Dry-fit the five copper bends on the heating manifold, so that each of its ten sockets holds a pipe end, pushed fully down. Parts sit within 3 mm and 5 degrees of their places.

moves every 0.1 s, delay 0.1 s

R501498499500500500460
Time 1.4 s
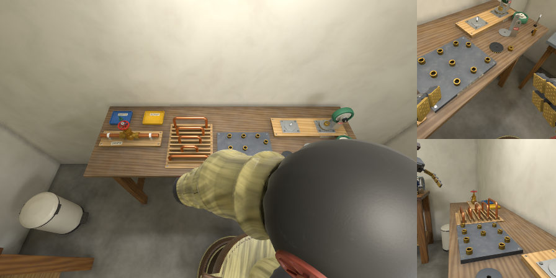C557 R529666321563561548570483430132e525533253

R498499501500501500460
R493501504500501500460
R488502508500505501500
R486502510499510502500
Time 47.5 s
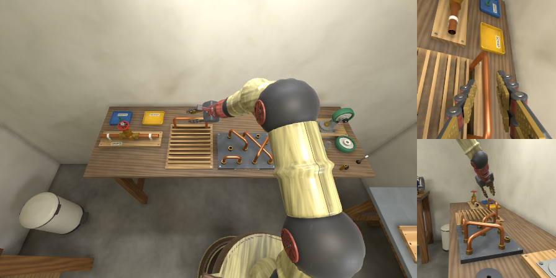C558 R479685404435566538500450587031e537564305

hold
hold
R498502500
R496505502501500500500
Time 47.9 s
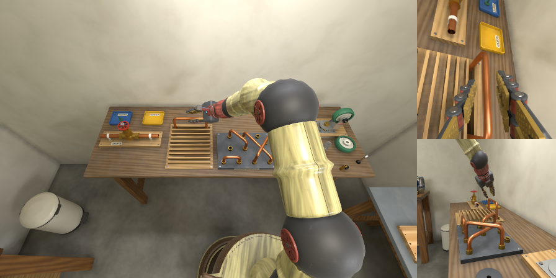C557 R478685404435566538501450587031e537564305

R494512506
R494516509501499500500
R497517509
R500514508
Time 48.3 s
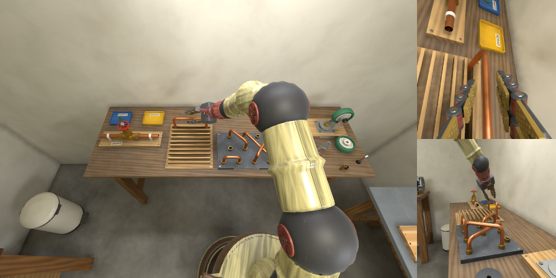C557 R476691407435566538500450587031e535569309

R501509505
R501505502
R501501500
hold
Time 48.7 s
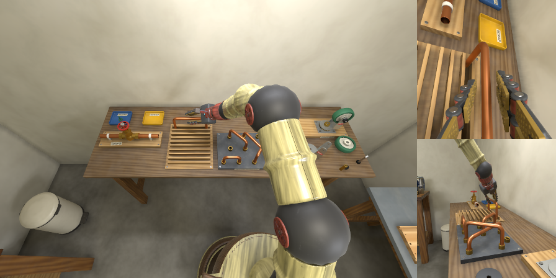C558 R476696410435566538500450586031e535573312

hold
R501499499500500500468
Re497500508
hold
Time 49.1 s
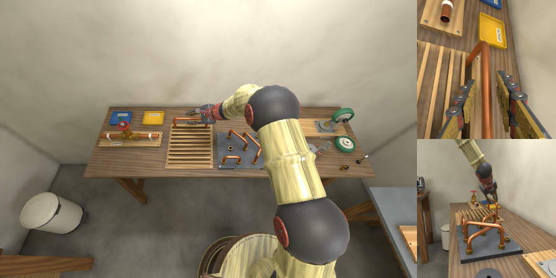C558 R476697410435566538500450586031e535574313

hold
hold
hold
hold
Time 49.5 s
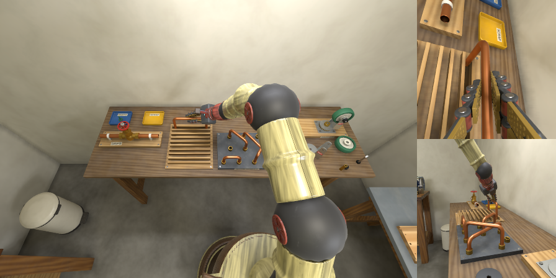C558 R476697410435566538500450586014e535573313

hold
hold
hold
R500496498
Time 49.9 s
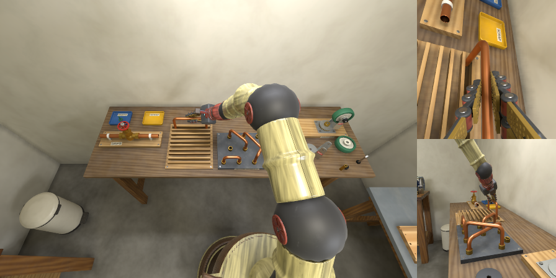C558 R476697410435566538500450586013e535573313

R500491498
R502485498
R508477496
R518472493500498500500
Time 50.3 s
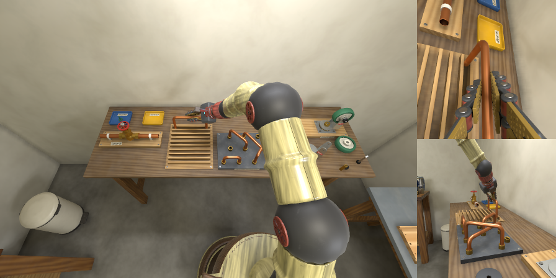C558 R476693410435566538500450586013e535571311

R533474489500493500500
R545483484500489501500
R552489483500486501500
R553492482500484500500
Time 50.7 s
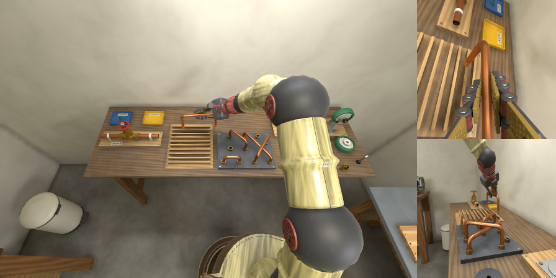C557 R494684404430565529488449585013e547564309

R552492481500484500500
R551493481500484500500
R552493481500484500500
R553493481500486500500
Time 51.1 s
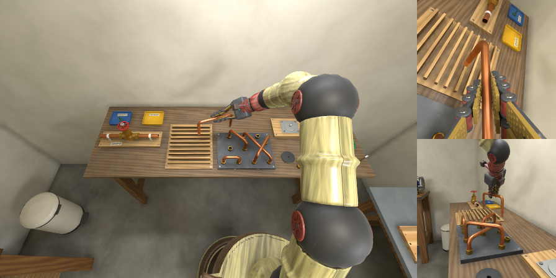C558 R513681398426565515471448581013e556565309

R553495481499491500500
R553495482499495500500
R553496482
R551498483500499500500
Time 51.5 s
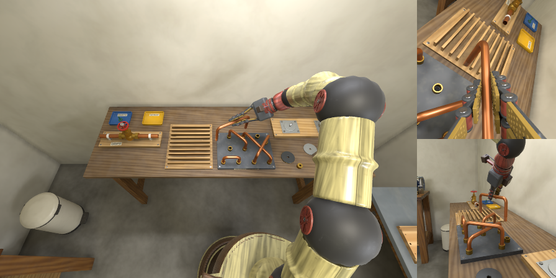C558 R535680391424565506462449577013e568565308

R540506486
R527513490
R513516495
R505513498
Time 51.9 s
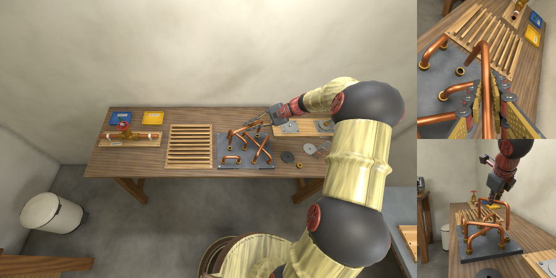C557 R550683386424565506462449577013e576567307

R500507498
R500501498
hold
hold
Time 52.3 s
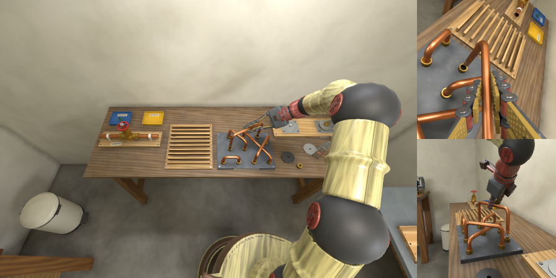C558 R550687386424565505462449577013e578569308

R501503500499500500500
R501507500499500499500
R501508500499500499500
R501506499
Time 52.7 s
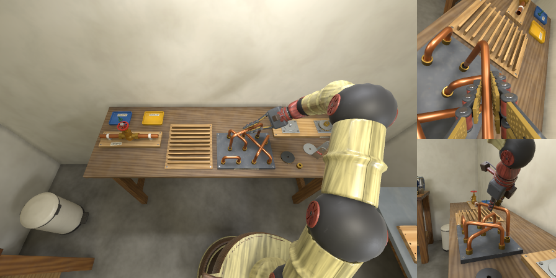C558 R550689386425566505461450577013e578571309

R500505498
R500505498
R501506498
R501506499
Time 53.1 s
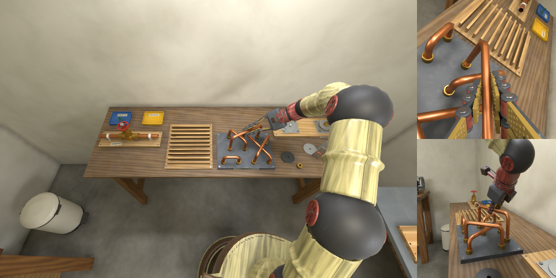C558 R550693386425566504461451578013e578573311

R501506499
R501505499
R501503499
hold
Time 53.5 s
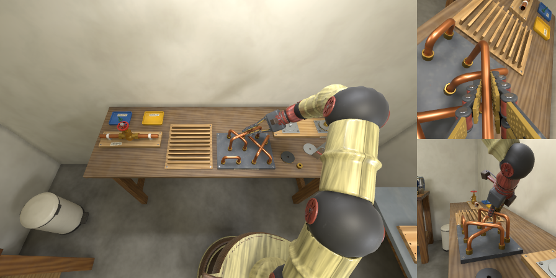C558 R550695386425566504461451578013e578575312

hold
R501501499500500500518
hold
hold
hold
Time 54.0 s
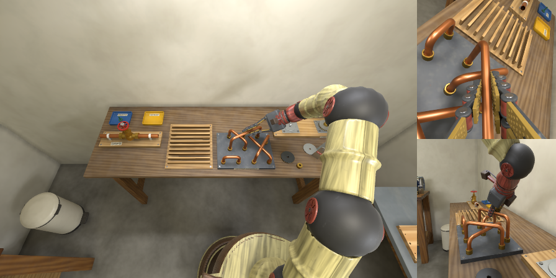C557 R550695387425566504461451578014e579575313

hold
hold
hold
hold
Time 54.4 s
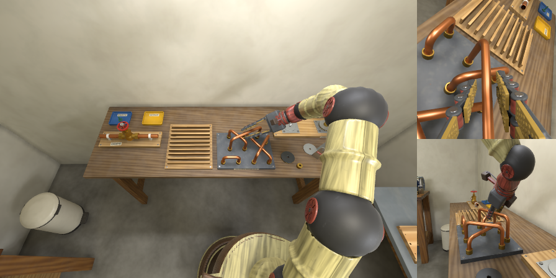C558 R550696386425566504461451578031e579575312

R501495498
R502492496
R503483493
R504474490
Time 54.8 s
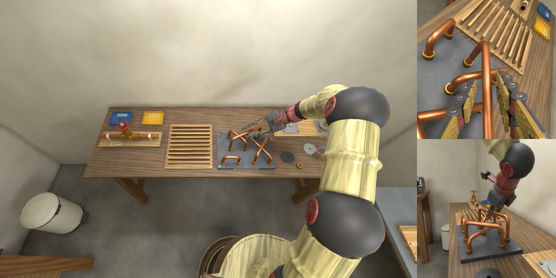C558 R551694385425566504461451578031e578573310

R504463491
R503455493
R502452492500500500540
R501452489500500500540
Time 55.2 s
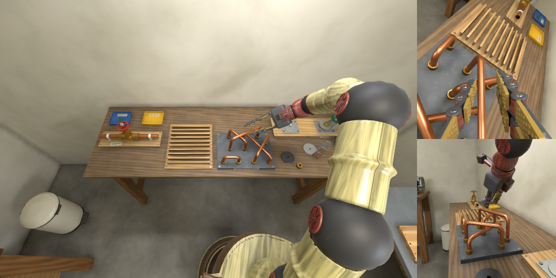C558 R552678383425566505461450578031e576561302

R500455486500499500540
R500461485500499501540
R500471487499500501540
R500481491499500501540
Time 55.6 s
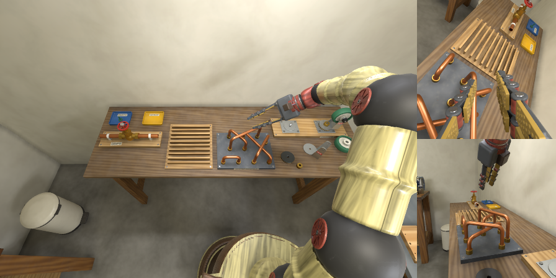C557 R552662378425566505461450577034e574553295

R500489495500499500540
R501495497500499500540
R501498498500500500540
R500499499500500500540
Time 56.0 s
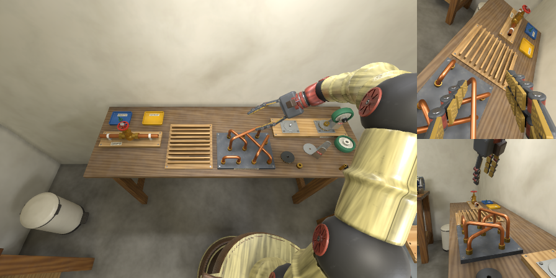C557 R552657376425566504461450578071e574550291

R500498498500500500540
R500498498500500500540
R501498498500500500539
hold
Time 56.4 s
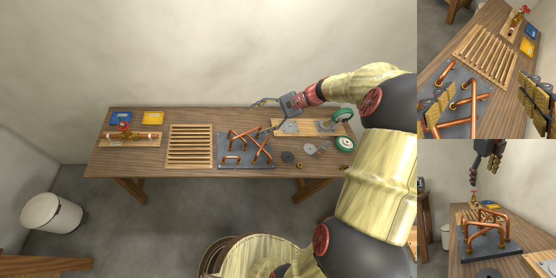C557 R552657376425566504461451578102e573550291

hold
hold
hold
R501498498
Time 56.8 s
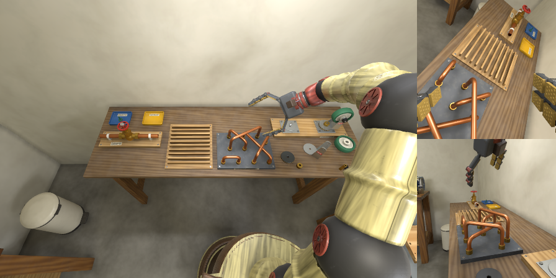C557 R552657376425566504461451578132e573550291

hold
hold
hold
hold
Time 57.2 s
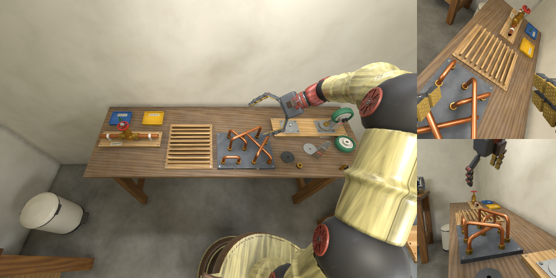C557 R552657375425566504461451578132e574550291

hold
hold
hold
hold
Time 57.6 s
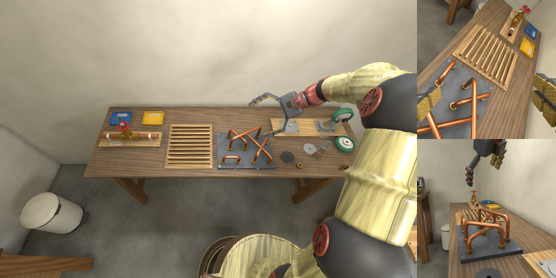C557 R552657375425566504461451578132e574550291

done
